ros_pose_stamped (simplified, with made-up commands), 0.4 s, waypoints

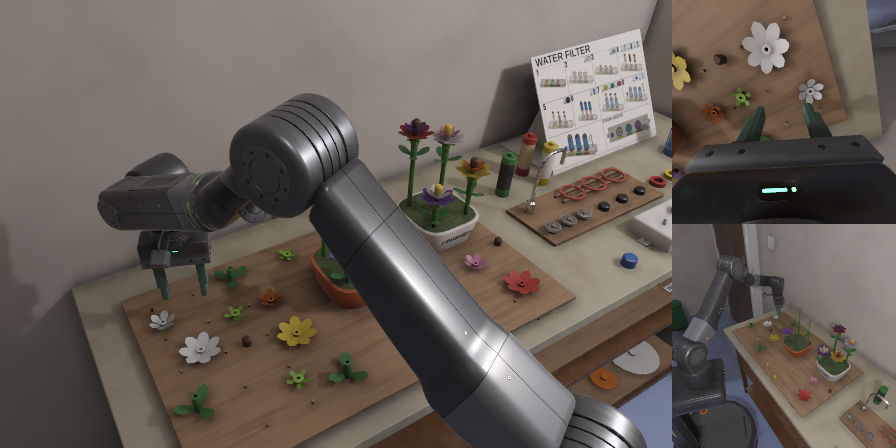R 569 425 93, 0 0 -100, 4 100 0, 55. Base. Camera -200 301 794, 78 -15 -60, -19 -98 0
pose: {position: {x: 0.5689, y: 0.4245, z: 0.0935}, orientation: {x: 0.020, y: 1.000, z: -0.001, w: 0.000}}
gripper: {position: 0.0551}
base: {forward: 0.0000, left: 0.0000, turn_left: 0.000}

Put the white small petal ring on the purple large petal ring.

pose: {position: {x: 0.5672, y: 0.4754, z: 0.0568}, orientation: {x: 0.050, y: 0.999, z: -0.001, w: -0.001}}
base: {forward: -0.0002, left: 0.0000, turn_left: 0.000}
